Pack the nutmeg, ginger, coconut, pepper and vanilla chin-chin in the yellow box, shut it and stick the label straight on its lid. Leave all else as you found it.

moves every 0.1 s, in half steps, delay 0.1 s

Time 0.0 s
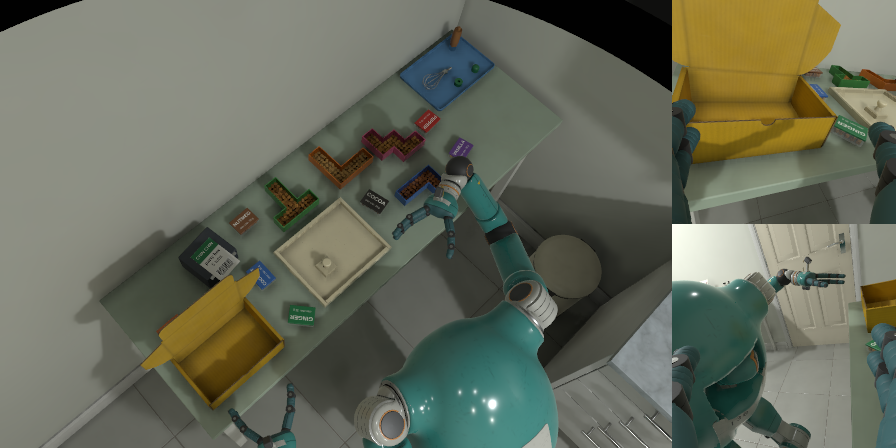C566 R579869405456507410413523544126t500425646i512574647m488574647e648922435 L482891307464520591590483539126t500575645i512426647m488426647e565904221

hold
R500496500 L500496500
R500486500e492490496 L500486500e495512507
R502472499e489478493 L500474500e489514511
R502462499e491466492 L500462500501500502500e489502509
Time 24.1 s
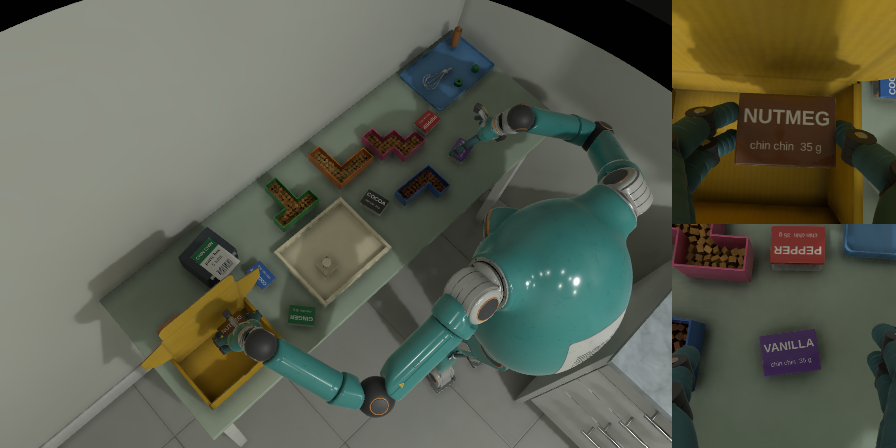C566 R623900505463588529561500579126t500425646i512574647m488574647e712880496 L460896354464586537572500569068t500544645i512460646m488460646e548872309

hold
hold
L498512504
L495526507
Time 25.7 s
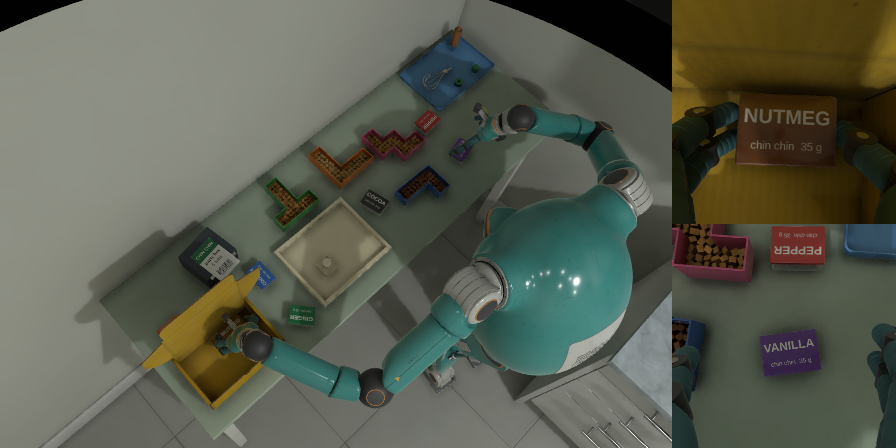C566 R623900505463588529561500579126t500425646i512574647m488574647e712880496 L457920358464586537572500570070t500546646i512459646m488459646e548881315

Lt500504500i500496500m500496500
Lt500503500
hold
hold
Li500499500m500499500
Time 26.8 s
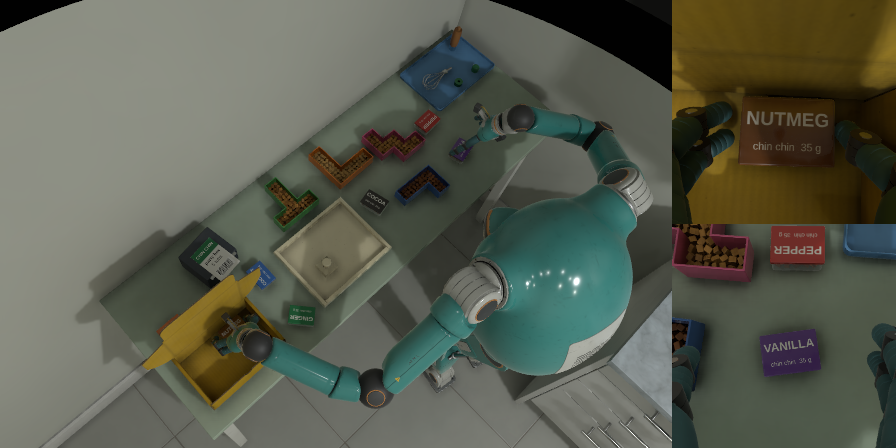C566 R623900505463588529561500579126t500425646i512574647m488574647e712880496 L457918358464586537572500570078t500548646i512453647m488453646e548881315

L509446498i500501500m500501500
L518432506500506500500t500496500i500503500m500503500
L527428515500512500500t500498500i500502500m500502500e497470480
L539434527500516500500t500497500i500503500m500503500e502476480
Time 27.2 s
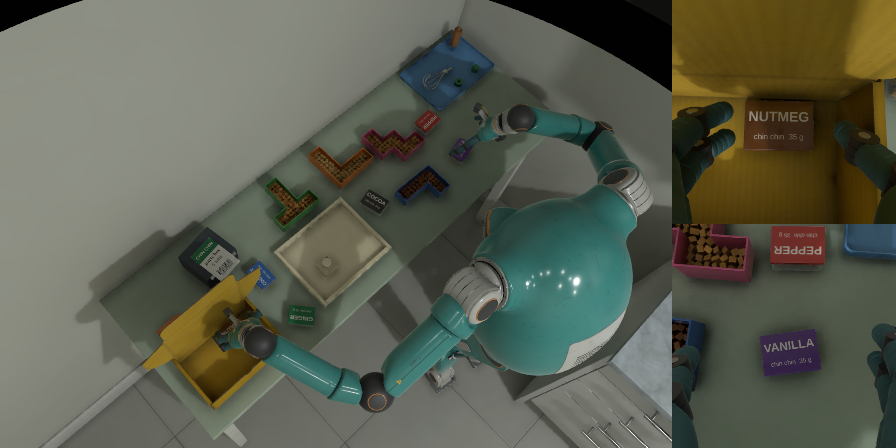C566 R623900505463588529561500579126t500425646i512574647m488574647e712880496 L460906359465586538574500567075t500546646i512455646m488455646e548877312

L555448541502518499500t500501500i500500501m500500501e506488485
L568464554502518499500i500499500m500499500
L574478561500520500500t500501500i500499500m500499500
L576484567500520500500
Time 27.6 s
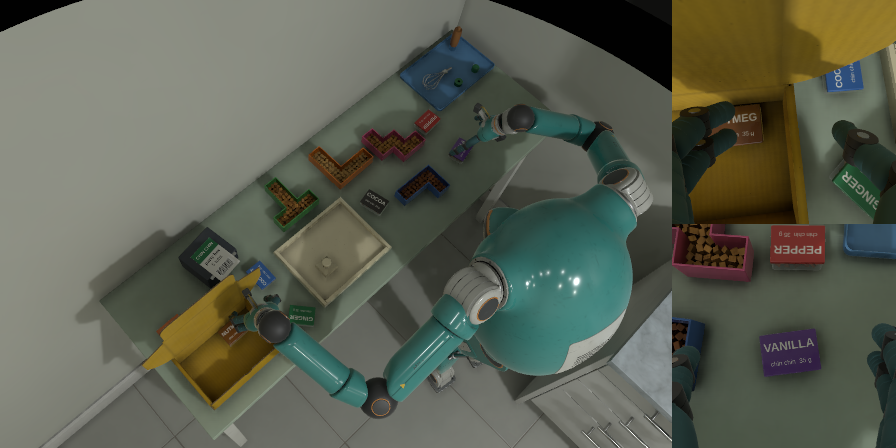C566 R623900505463588529561500579126t500425646i512574647m488574647e712880496 L473895369471586542583500556074t500546646i512455647m488455647e549873308

L577488569502520499500
L574490571502520499500
L572492576502522499500
L568496579500522500500
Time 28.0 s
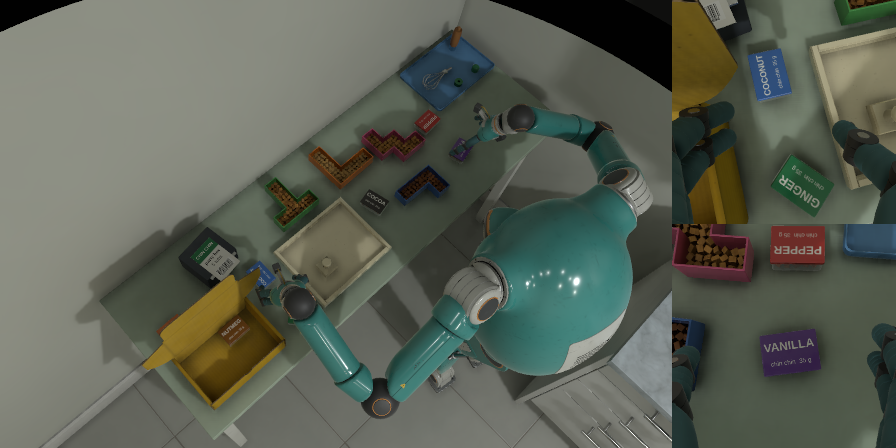C566 R623900505463588529561500579126t500425646i512574647m488574647e712880496 L490893384477586546590500543074t500546646i512455647m488455647e550875309

L564500582500520500500
L562502586502520499500
L561504587502520499500
L560504585502522499500
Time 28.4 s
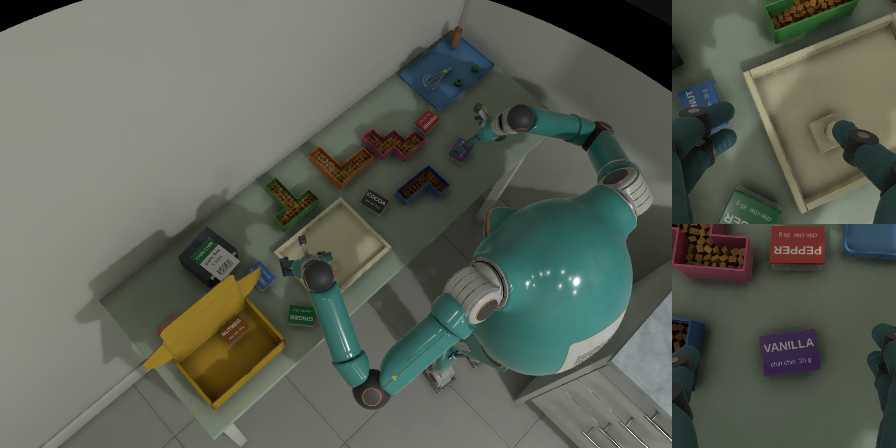C566 R623900505463588529561500579126t500425646i512574647m488574647e712880496 L505893403485586549596500528074t500546646i512455647m488455647e546876314

L561504584502522499500
L561504587500520500500
L561504587500520500500
L561504587502522499500
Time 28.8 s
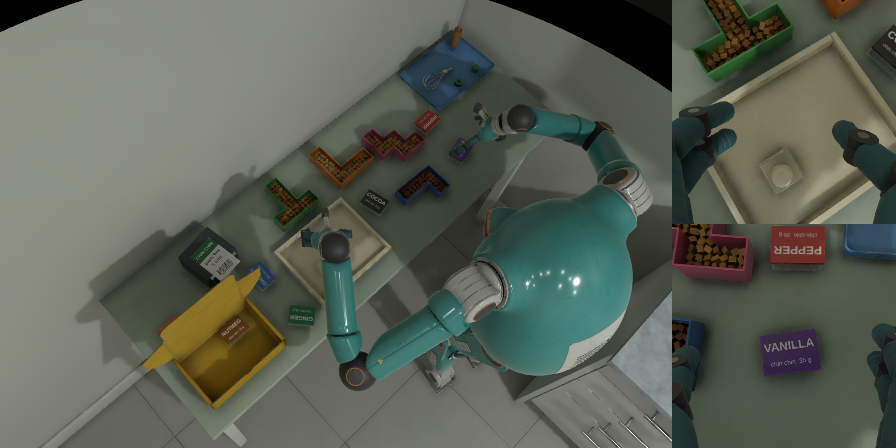C566 R623900505463588529561500579126t500425646i512574647m488574647e712880496 L519894422493586551599500513074t500546646i512455647m488455647e538876324

L561504587502520499500
L562504586502520499500e474512584
L562504586500522500500e481516589
L561504587500520500500
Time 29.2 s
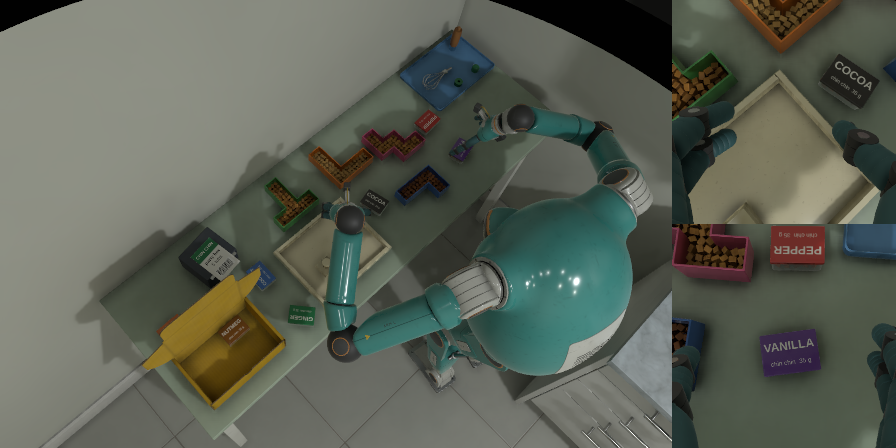C566 R623900505463588529561500579126t500425646i512574647m488574647e712880496 L533895441502586552600500497074t500546646i512455647m488455647e531876341

L561504587502520499500
L562506586502522499500
L562504586500520500500
L562504586500520500500
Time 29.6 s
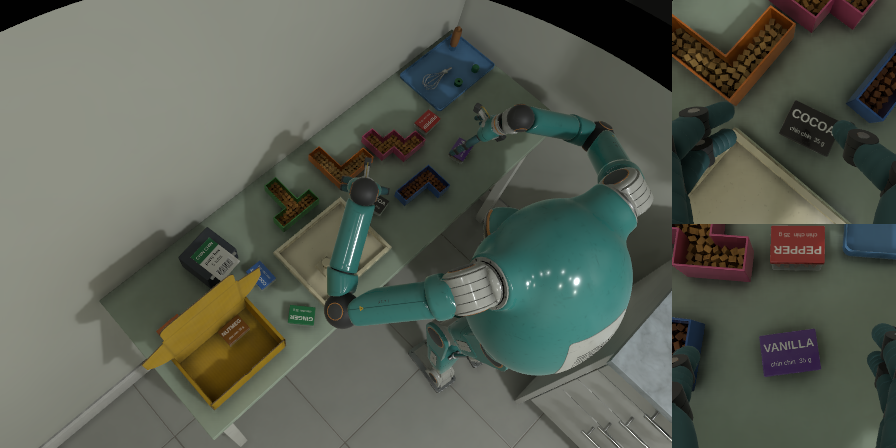C566 R623900505463588529561500579126t500425646i512574647m488574647e712880496 L547896460510586551598500481074t500546646i512455647m488455647e528879362

L561504587503520500500
L561504584503520500500
L561504584502520499500
L562504586500520500500
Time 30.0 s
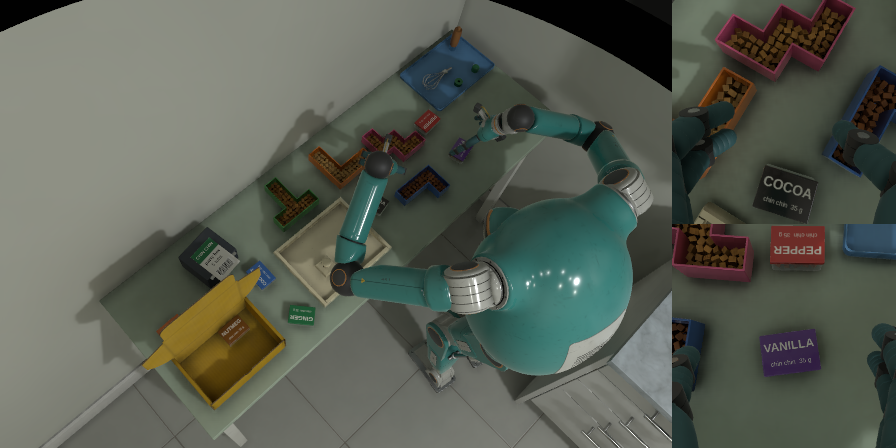C566 R623900505463588529561500579126t500425646i512574647m488574647e712880496 L561897479518585549594500466074t500546646i512455647m488455647e532880384

L561504587500520500500
L561502587502520499500
L562504586502522499500
L562504586501520502500
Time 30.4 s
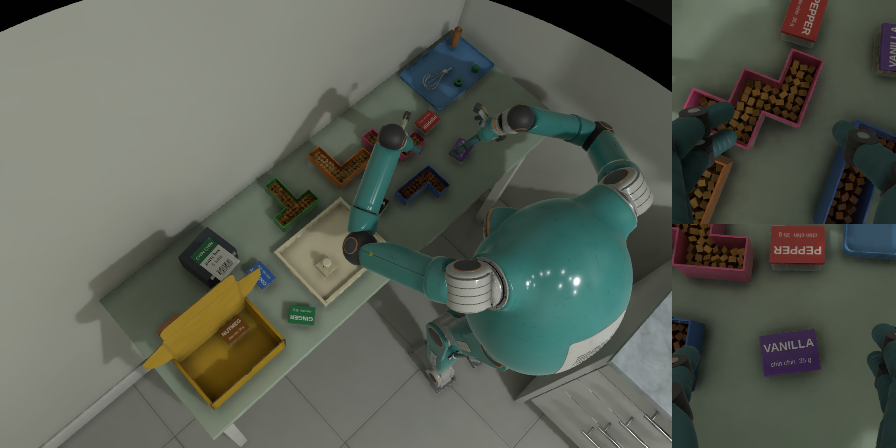C566 R623900505463588529561500579126t500425646i512574647m488574647e712880496 L575898499526585546588499452074t500546646i512455647m488455647e540878404

L561504584501520502500
L562504586502520499500
L561504584502520499500
L554504575501518502500
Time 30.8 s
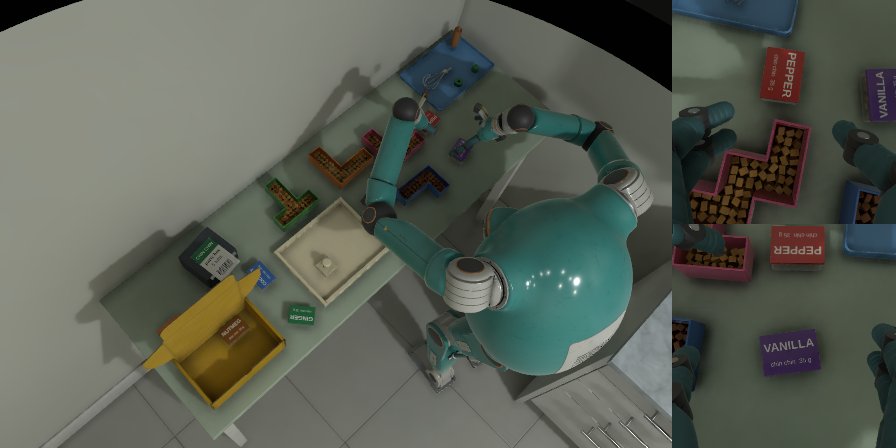C566 R623900505463588529561500579126t500425646i512574647m488574647e712880496 L589899518533585541579499438074t500546646i512455647m488455647e552872422

L547504563501514502500
L533502545502510499500
L519500528502506499500
L508500514
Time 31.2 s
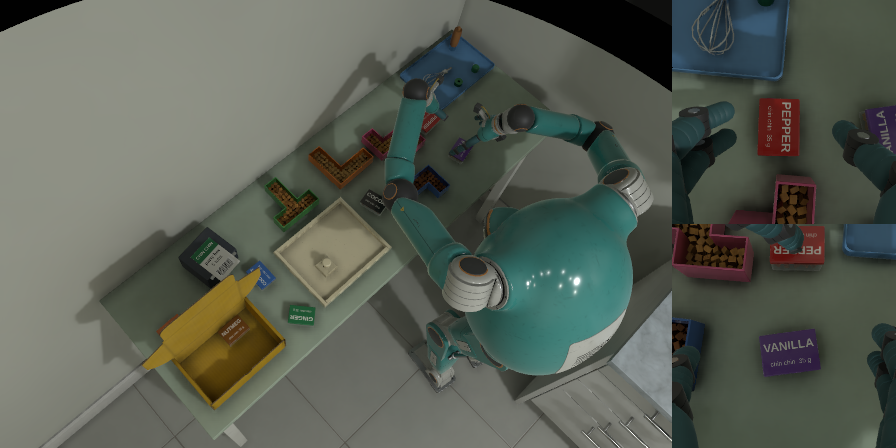C566 R623900505463588529561500579126t500425646i512574647m488574647e712880496 L598900530537585538572500430074t500546646i512455647m488455647e564864435

hold
hold
hold
R500502500t500508500i500492500m500492500 L499502498t500498500i500501500m500502500
R501504502t500512500i500488500m500488500 L499504498t500494500i500504500m500504500
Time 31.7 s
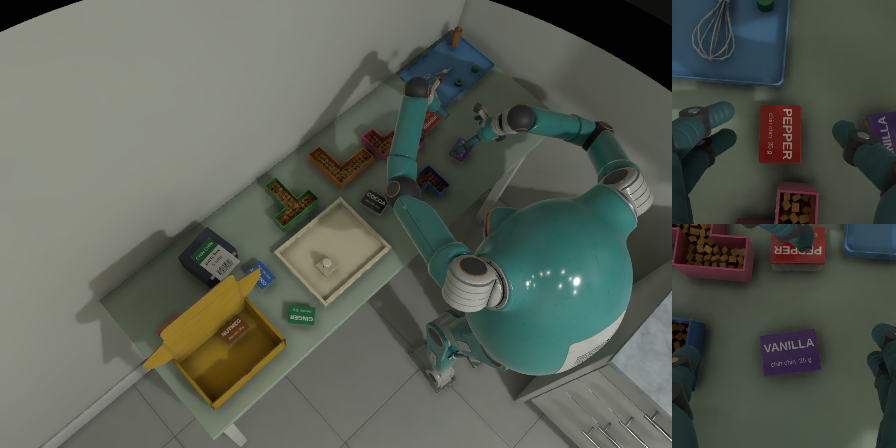C566 R623900505463588529561500579126t500425646i512573647m488573647e712880496 L598900531537585538572500430074t500546646i512455647m488455647e566863436

R501510502500498500500t500511500i500489500m500489500 L498508501t500498500i500501500m500501500
R501512502t500508499i500490499m500490499 L498512501t500495500i500504500m500504500
R503514500500498500500t500507500i500491500m500491500 L500514500t500501500i500501500m500499500
R503514500t500506500i500496500m500496500 L499514498500498500500i500500499m500499500
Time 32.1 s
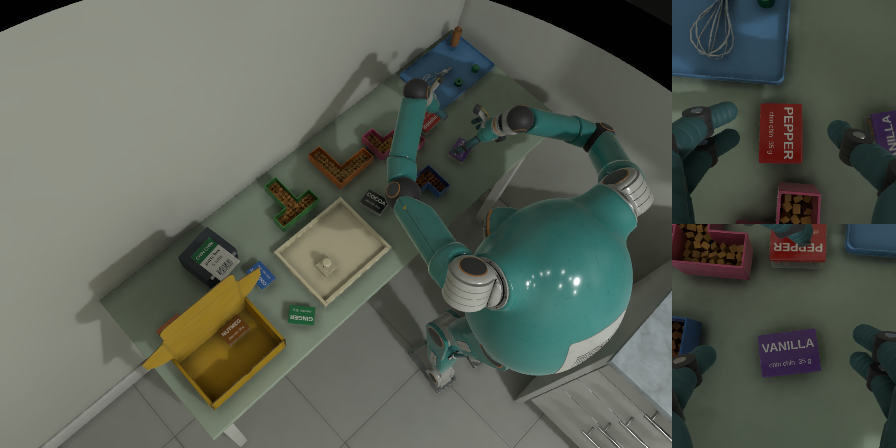C566 R623902505462588528560500580102t500439646i512558647m488558647e713881495 L598902531537585538572500430067t500542646i512458647m488458647e566864436

R501514502500496500500t500503500 L499514498i500499500m500499500
R501516502t500499500i500497500m500497500 L499516498
R504516502500498500500t500499500i500497500m500497500 L500516500t500501500
R504514502500498500500i500501500m500501500 L500516500498498501500
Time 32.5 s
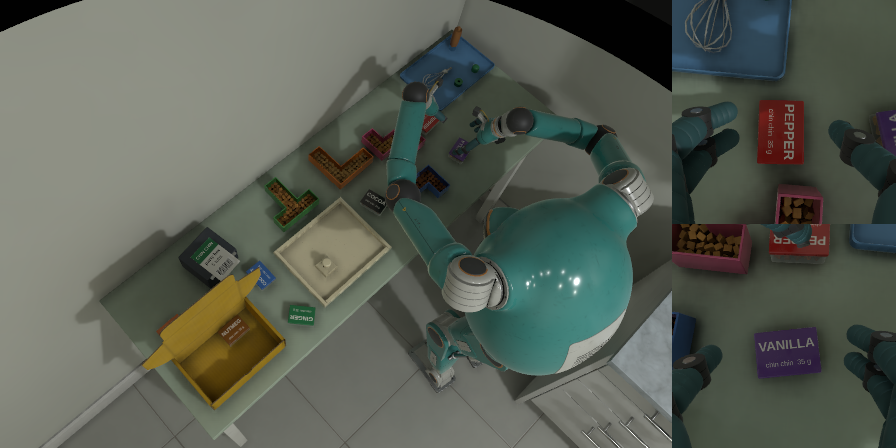C566 R623905506462588527558500581095t500442646i512554647m488554647e715882494 L598905531537585538572500431069t500543646i512457647m488457647e567865435

R501514502500496500500t500505500i500498500m500498500 L497514500
R501514502t500504500i500499500m500499500 L497514500
R501514502500498500500i500498500m500498500 L499514498
R503514500500498500500i500500499m500500499 L499514498
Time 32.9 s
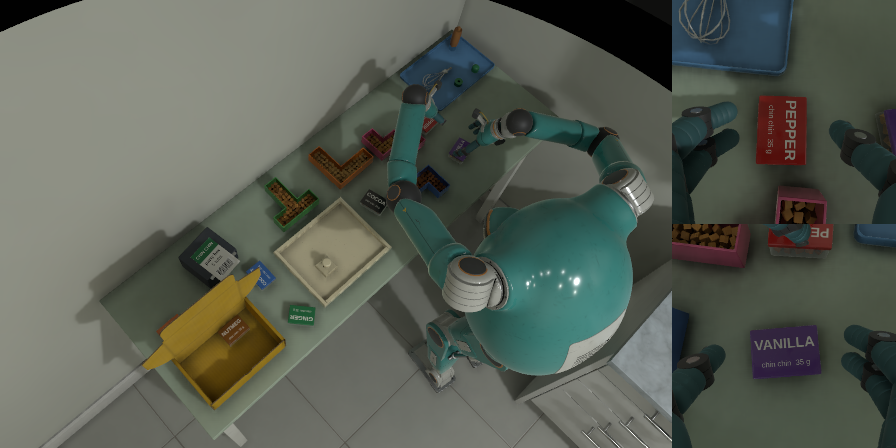C566 R624908506461588526557500582090t500446646i512553647m488553647e717883493 L598908531536585538573500431070t500544646i512457647m488457647e567866435

R503516500500498500500t500502500i500498500m500498500 L499514498500498500500
R501516502500496500500t500500499i500501500m500501500 L499516498
R501520502i500501500m500501500 L500520500
R501526502t500499500 L498526501
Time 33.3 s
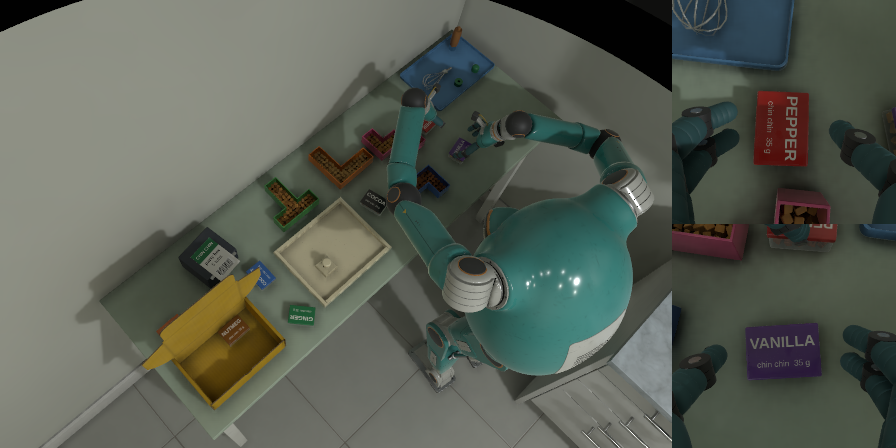C566 R624912506461588526555500584089t500447645i512552647m488552647e718884492 L597912531536585538573500432070t500544646i512457647m488457647e567868434

R500534500 L500534500
R500538500t500504500i500496500m500496500 L500538500t500496500i500504500m500504500
R502532499500498500500t500504500i500497500m500497500 L500532500t500497500i500502500m500502500
R501520502i500497500m500497500 L499522498i500503500m500503500
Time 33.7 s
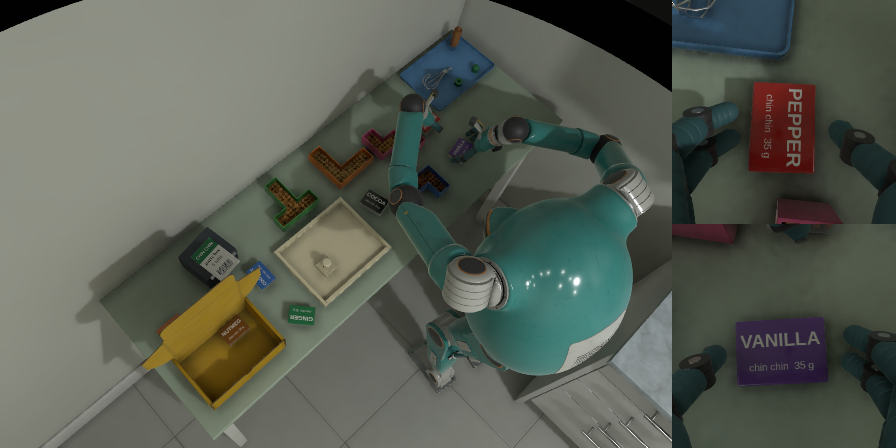C566 R624919506461588525554500584086t500448645i512551646m488551646e720887489 L597919531536585538573500432067t500542646i512459647m488459647e569870434

R501510502t500502500i500498500m500498500 L499512498t500497500i500502500m500502500
Rt500501500 Lt500494499i500505499m500505499
Ri500497500m500497500 Lt500498500i500502500m500502500
Rt500501500i500496500m500496500 Lt500497500i500504500m500503500
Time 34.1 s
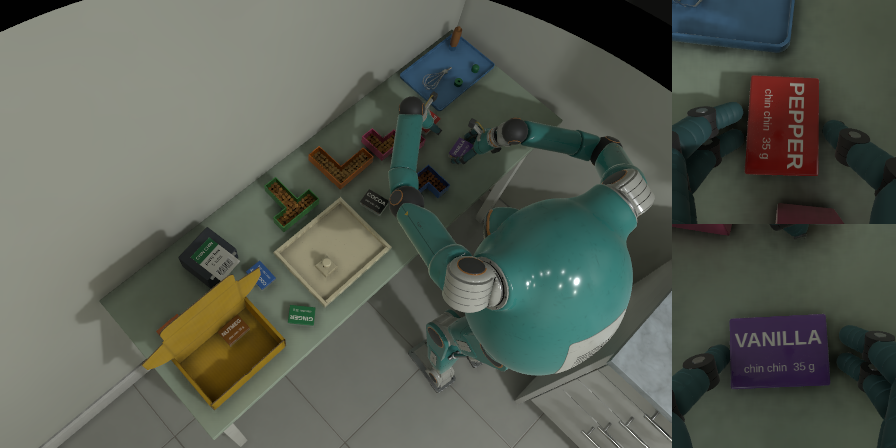C566 R624921506460588525554500584082t500450645i512549646m488549646e720888488 L597921530536585538573500432058t500538645i512462646m488462646e570871434

Rt500504500i500495500m500495500 Lt500495500i500505500m500505500
Ri500495500m500495500 Li500505500m500505500
Rt500504500i500495500m500495500 Lt500495500i500505500m500505500
Ri500495500m500495500 Lt500499500i500505500m500505500
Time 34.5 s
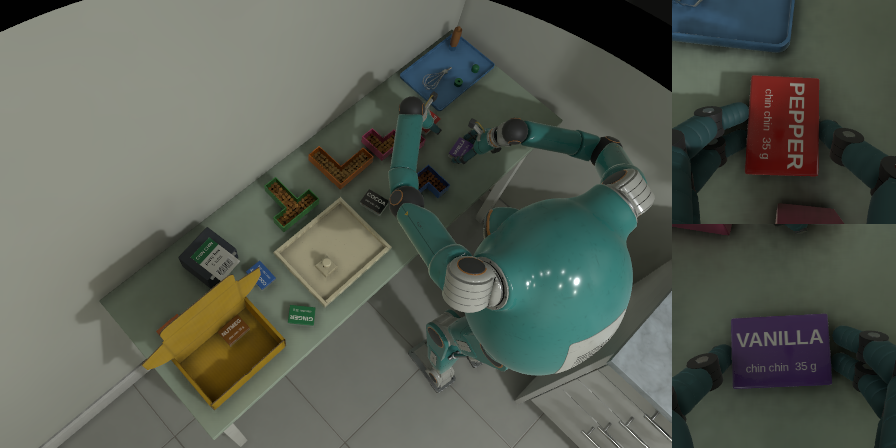C566 R625921506460588525554500584073t500453645i512544646m488544646e720888488 L597921530536585538573500432050t500534645i512466646m488466646e570871434

Rt500503500i500495500m500495500 Lt500499500i500501500m500501500
Rt500498500i500495500m500495500 Lt500495499i500502500m500502500
Rt500503500i500499500m500499500 Lt500490498i500504499m500504499
Rt500507500i500497500m500497500 Lt500490498i500506499m500506499
Rt500512500i500496500m500496500 Lt500490498i500507499m500507499
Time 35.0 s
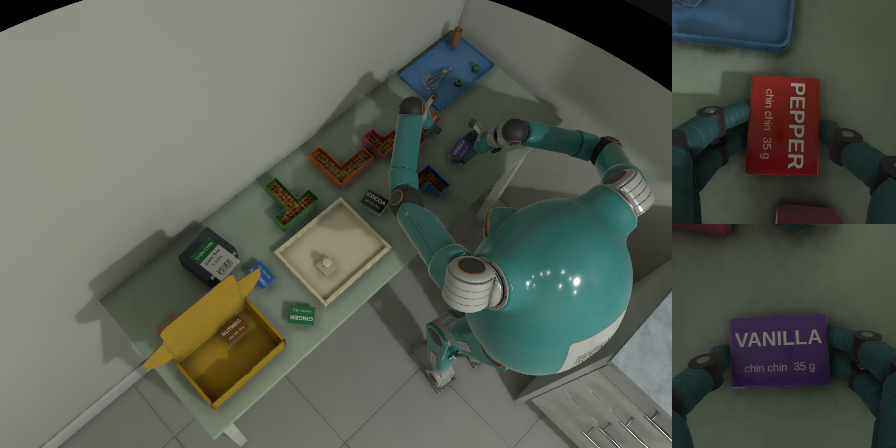C566 R625921506460588525554500584070t500453645i512540647m488540647e720888488 L597921530536585538573500432048t500533645i512467647m488467647e570871434

Ri500494500m500494500 Li500508499
Rt500510499i500492499m500492499
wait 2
R499492498 L501490502
R500480500e497488510 L500478500
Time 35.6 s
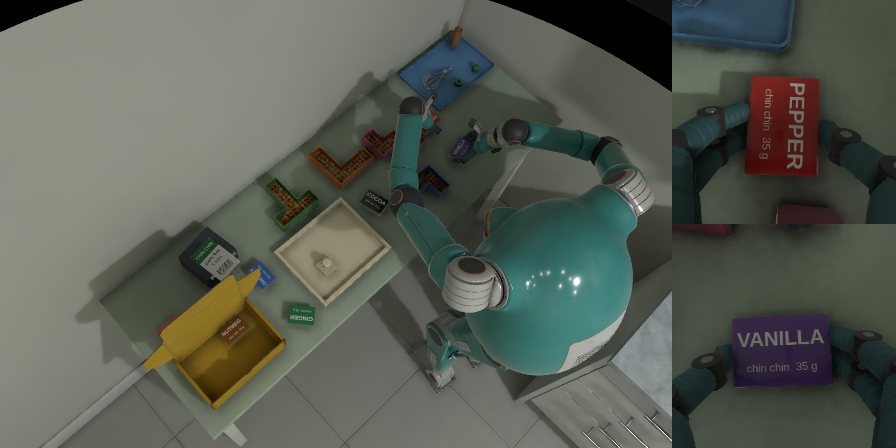C566 R625921506460588525554500584067t500456645i512540647m488540647e720888488 L597921531535585538573500432048t500532645i512467647m488467647e570871434

R501464502e497482515 L498464494500496500500
R505452506501502502500e498478517 L494454487500494500500
R511438517502504503500 L489448473502488499500
R519430528504506505500 L481444456502480499500e443516461
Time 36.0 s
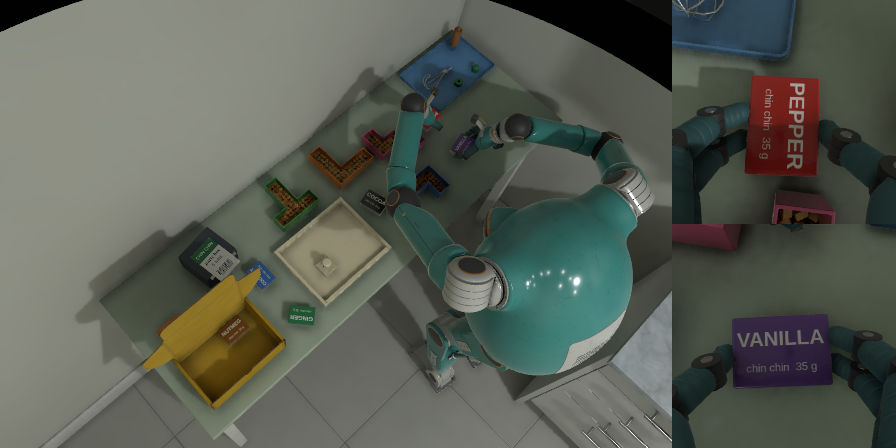C566 R625914507460588526554500584067t500456645i512540647m488540647e720884491 L597914529534585539575500434048t500532645i512467647m488467647e567871433

R528430539505508506500 L472454435502474499500
R536432548506508508500 L465460420502468499500
R534438547506508508500 L463464414502464499500
R529448541506508508500 L463468412502464499500
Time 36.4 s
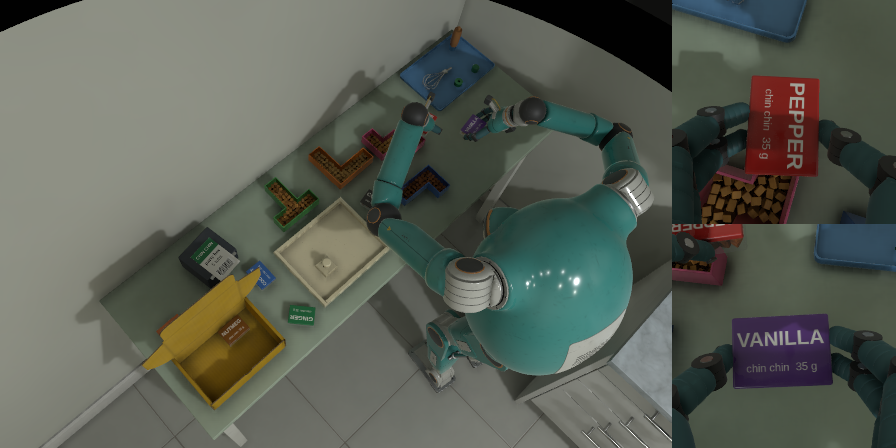C566 R631899515458585531559500581067t500456645i512540647m488540646e725877494 L590904516526584547587501450048t500532645i512467647m488467647e554877421

R522464531505506506500 L461472411502464499500
R513476520 L458474411502464499500
R507488509 L458476411502464499500
L458476411502464499500
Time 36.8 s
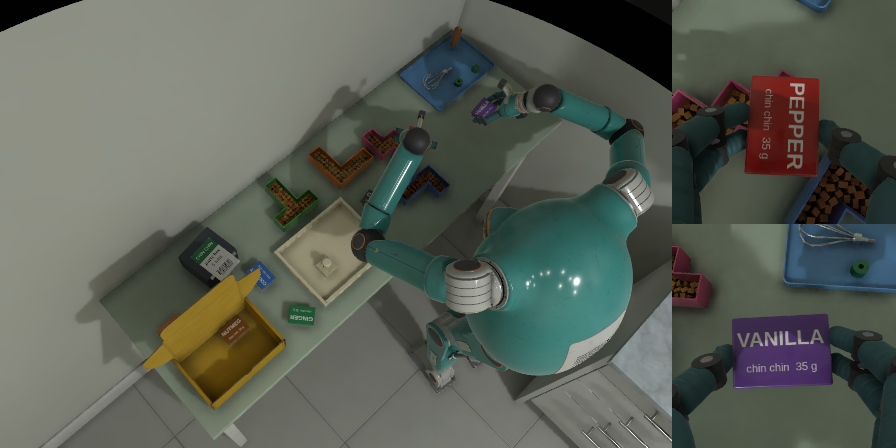C566 R636890522455582535562500578067t500456645i512540646m488540646e730873494 L582897496513583554597501476048t500532645i512467647m488467647e544883406

L458478411502464499500
L459480413502464499500e477508442
L462482420502466499500e480504449
L468486434500472500500e475492456
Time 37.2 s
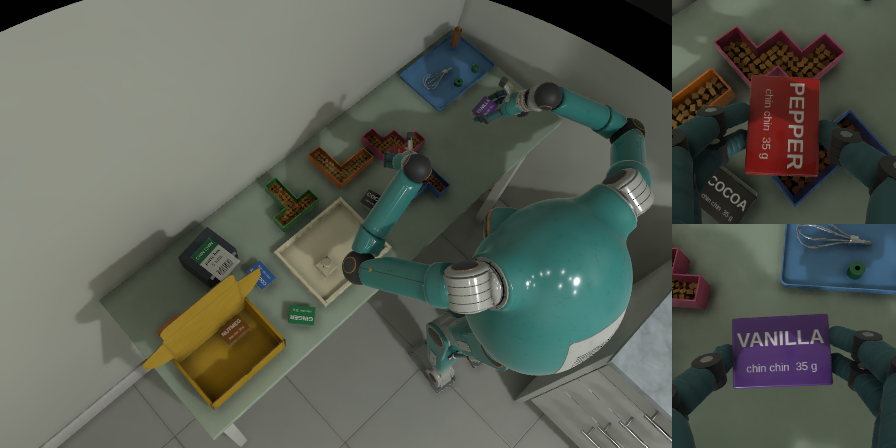C566 R636889523455582536562500578067t500456645i512540646m488540646e730873494 L572892477498582557600500503048t500532645i512467647m488467647e539886392

L476490453500480500500e471480467
L485492471500488500500e478482479
L494498487
L498498497500498500500
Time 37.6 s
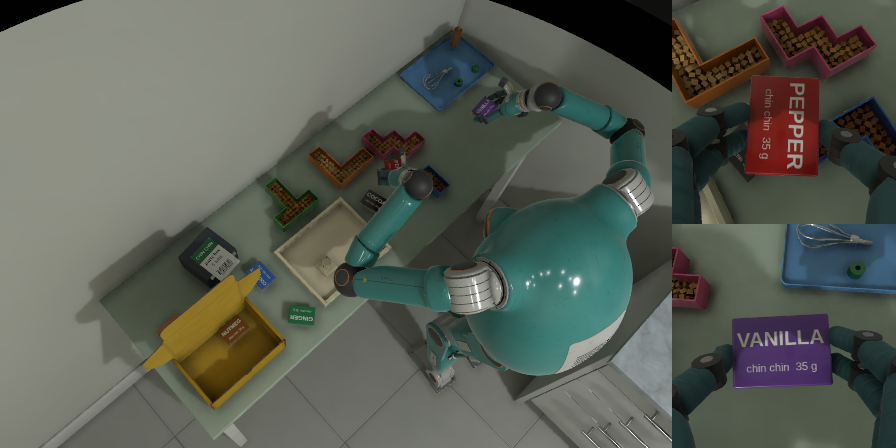C566 R636890523455582535562500578067t500456645i512540647m488540646e730873494 L566890465489582557598500519048t500532645i512467647m488467647e534884384

R500500500
hold
hold
B500501500
B499503500
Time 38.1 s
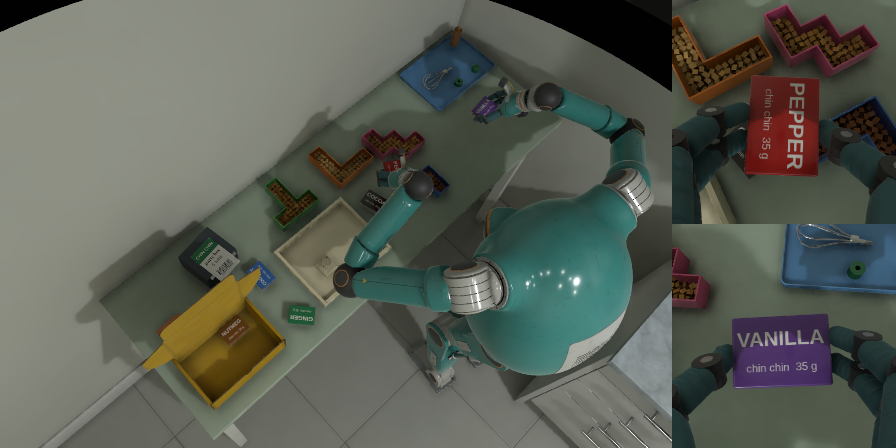C566 R636889523455582536562500578067t500456645i512540647m488540646e730873494 L566889465488582557598500520048t500532645i512467647m488467647e534884384

B498505501
B498507502
B497509502
B496511502
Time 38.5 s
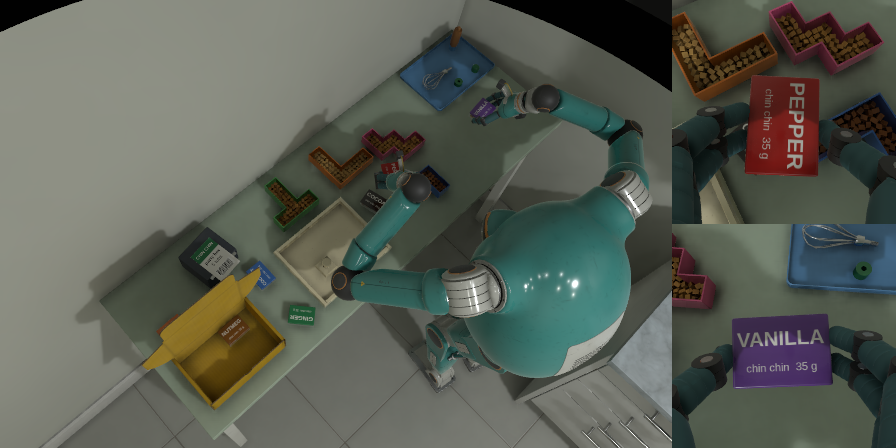C566 R634889521455582535562500579067t500456645i512540646m488540646e728873493 L564889462488582556598500521048t500532645i512467647m488467647e533884382

B496513502
B495515502
B495517503
B494519503
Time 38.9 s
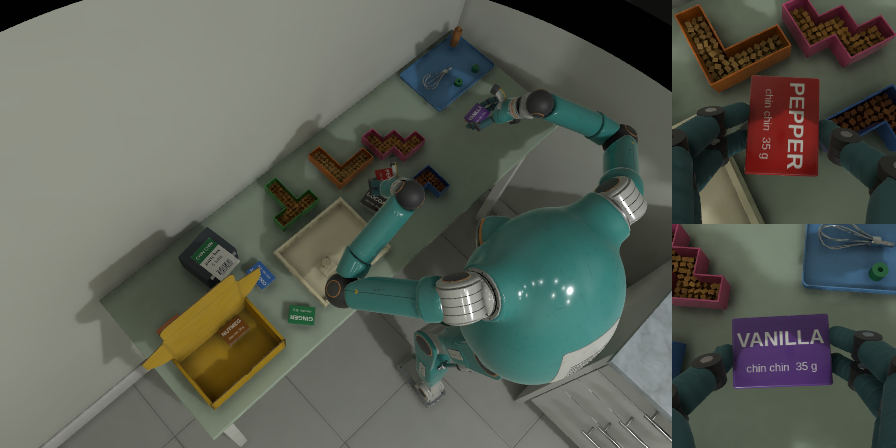C566 R629890516455582535561500579067t500456645i512540646m488540646e724873489 L560889457488582556598500521048t500532645i512467647m488467647e529884377

B493520504
B493522504
B493524504
B492526504
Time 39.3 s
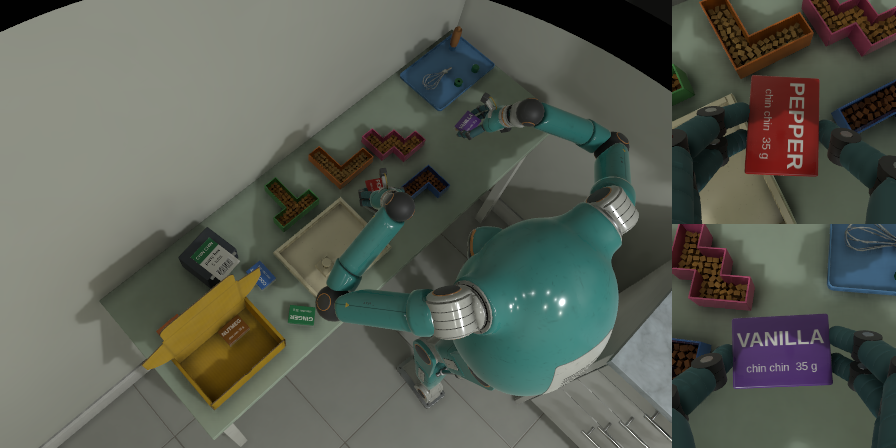C566 R621889508454582535560500580067t500456645i512540647m488540646e717873483 L553889448487582556597500522048t500532645i512467647m488467647e523884368

B491527505
B490528505
B490530505
B490531506
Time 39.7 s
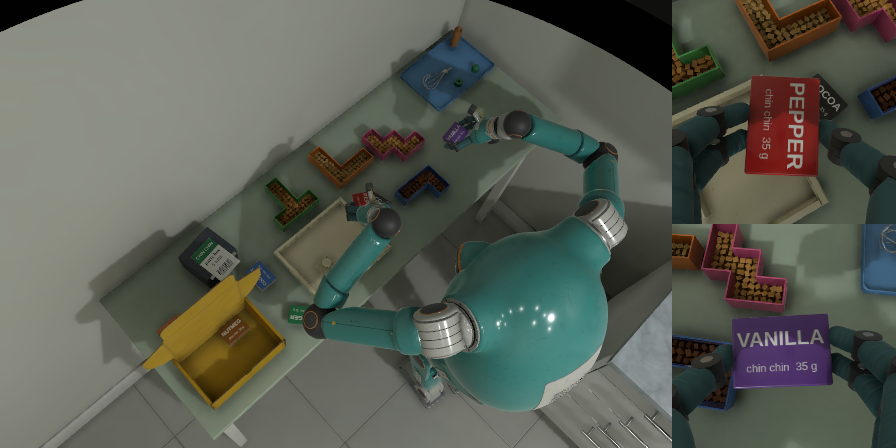C566 R611889498454582534559500581067t500456645i512540647m488540646e707873474 L543889437486582556597500524048t500532645i512467647m488467647e515884357

B490532506
B489533506
B489535506
B488536506
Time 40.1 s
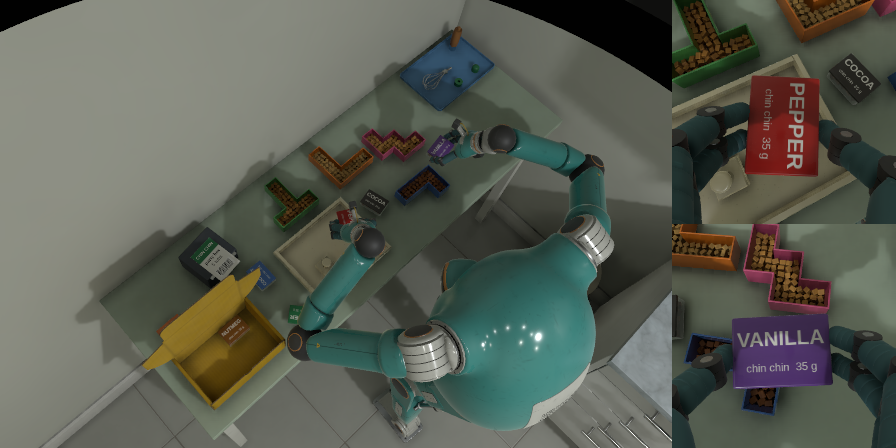C566 R599890485453582533558500582067t500456645i512540647m488540646e696873463 L533890423485582556597500526048t500532645i512467647m488467647e506884343

B488536506
B488537507
B488538507
B488539507
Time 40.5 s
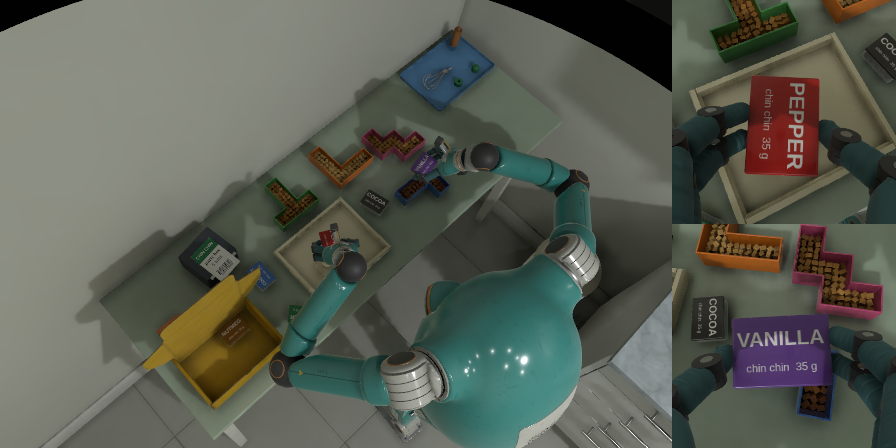C566 R586889471453582532556500583067t500456645i512540647m488540646e684873451 L521889408484582555596500528048t500532645i512467647m488467647e496884327

B487539507
B487539507
B487539507
B487540507
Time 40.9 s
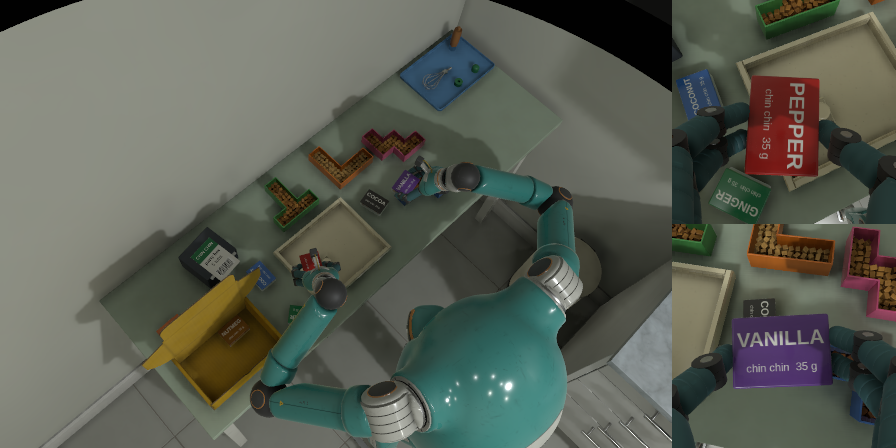C566 R573889455452582531554500584067t500456645i512540647m488540646e670873438 L509889391483582555595500530048t500532645i512467647m488467647e486884309

B487540507
B487540507
B487539507
B487539506
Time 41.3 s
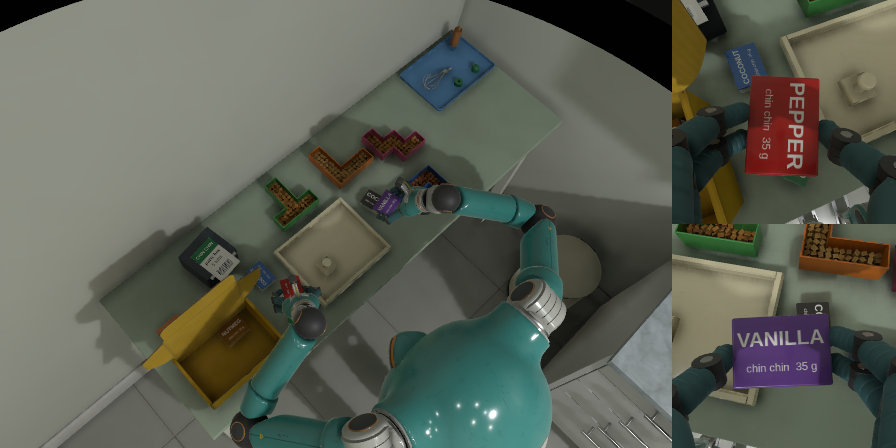C566 R559889439451582530552500585067t500456645i512540647m488540646e657873424 L497889373482582555595500532048t500532645i512467647m488467647e475884291

B488539506
B488539507
B488538507
B488537507
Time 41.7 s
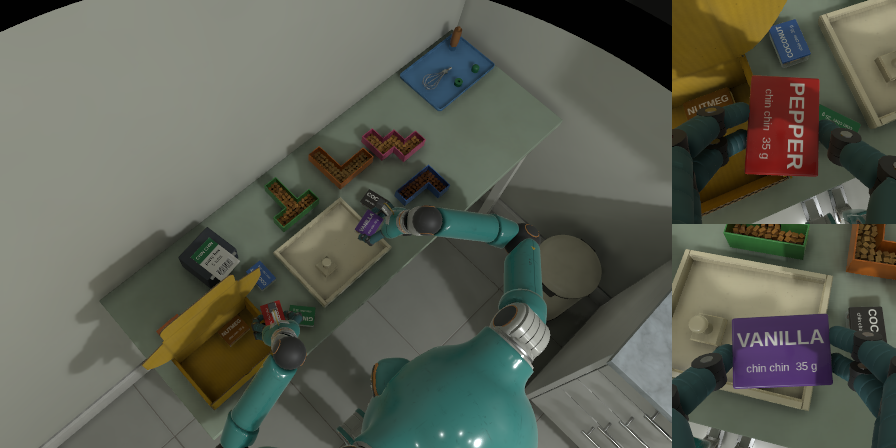C566 R546889423451582529551500586067t500456645i512540647m488540646e645873410 L485890356481582554594500534048t500532645i512467647m488467647e466884274

B488536506
B488536506
B488535506
B489533506
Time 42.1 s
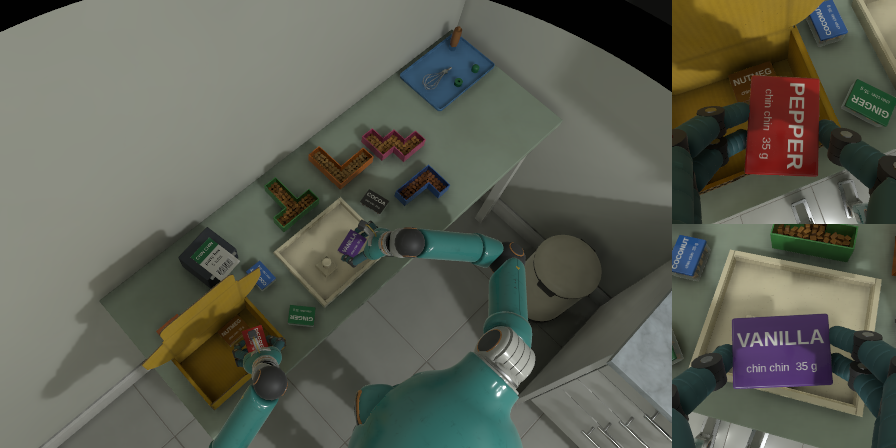C566 R535889408450582528549500587067t500456645i512540646m488540646e633873397 L475889340480582554593500536048t500532645i512467647m488467647e457884257

B490532506
B490531506
B490530505
B491529505
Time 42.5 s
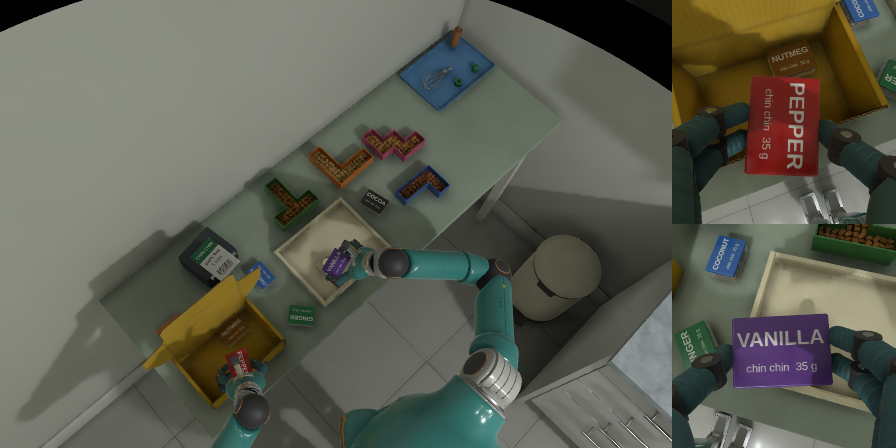C566 R525890395450582527547500588067t500456645i512540647m488540646e623873385 L466890325479582554593500537048t500532645i512467647m488467647e450884242

B491528505
B491526505
B492524504
B493522504
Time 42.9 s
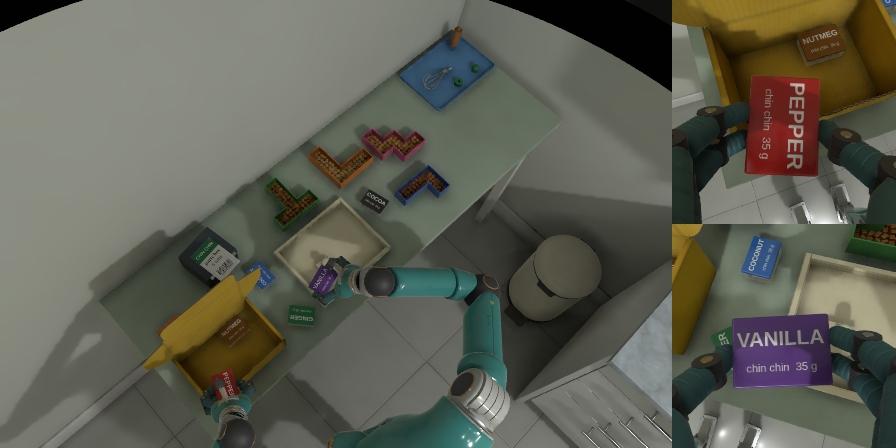C566 R517889383449582526546500589067t500456645i512540647m488540646e615873374 L459890313478582553592500539048t500532645i512467647m488467647e444884228

B494520503
B494519503
B494517503
B495515503
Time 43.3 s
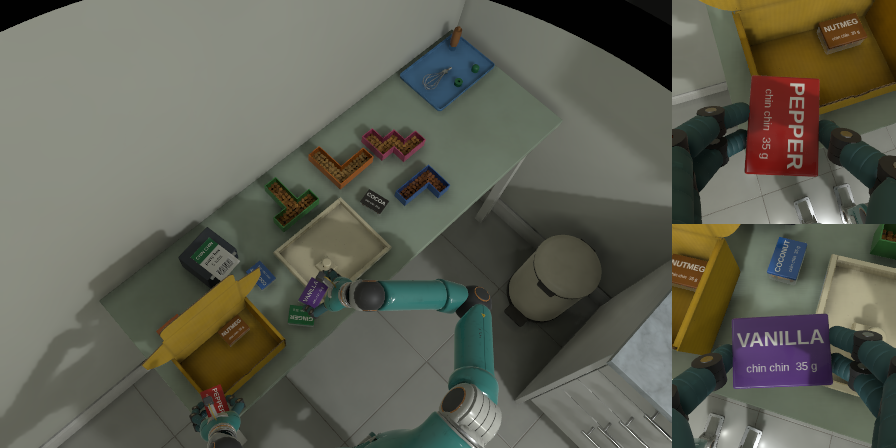C566 R511890374449582526545500589067t500456645i512540646m488540646e609873366 L454890304477582553592500540048t500532645i512467647m488467647e439884219

B496513502
B497511502
B497509502
B497507501
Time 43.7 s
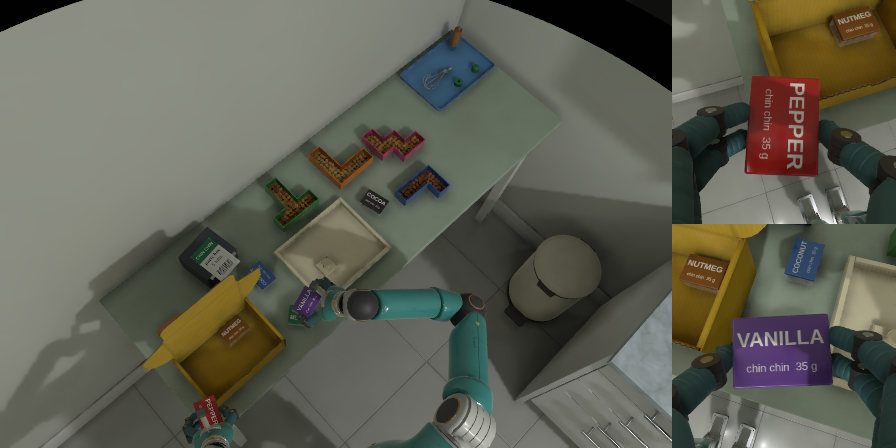C566 R507889369449582526545500590067t500456645i512540647m488540646e605873361 L451890298477582553592500540048t500532645i512467647m488467647e436884212

B498506501
hold
Lt500492499m500508499
hold
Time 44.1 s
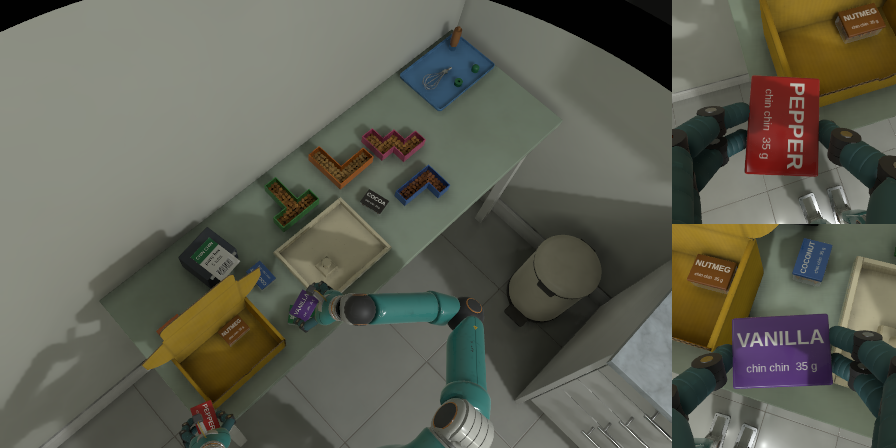C566 R506889367449582525544500590067t500456645i512540647m488540646e604873359 L450889295477582553591500540048t500532645i512467647m488467647e435884210

hold
hold
hold
hold
